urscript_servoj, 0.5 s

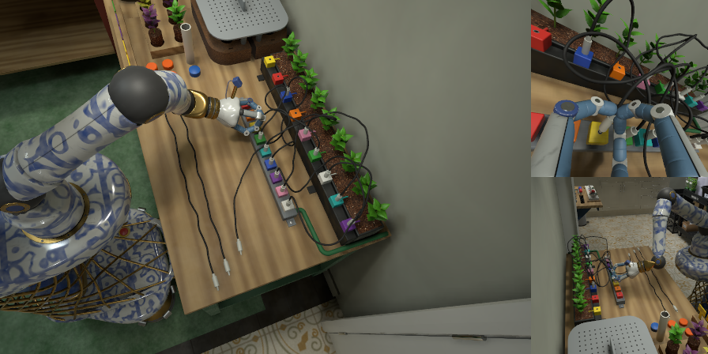R joints 4 53 35 115 41 -71 55, 652 111 89, 90 -24 -37, -25 -97 2, 1, tips 0 -13 133, 2 3 133, -8 5 132. Torso joints 505. Base. Camera 379 -404 929, 23 36 -90, 93 -35 9
servoj([0.0759, 0.9269, 0.6143, 2.0148, 0.7242, -1.2459, 0.9539])
rq_move(253)
set_thumb([0.000, -0.013, 0.133])
set_index([0.002, 0.003, 0.133])
set_middle([-0.008, 0.005, 0.132])
set_torso([0.505])
set_base([0.000, 0.000, 0.0000])

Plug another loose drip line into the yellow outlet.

servoj([0.0635, 0.9184, 0.6218, 2.0588, 0.7362, -1.2817, 0.9773])
rq_move(242)
set_thumb([0.000, 0.004, 0.120])
set_index([-0.019, -0.011, 0.110])
set_middle([0.010, -0.006, 0.114])
set_base([0.000, 0.000, 0.0002])
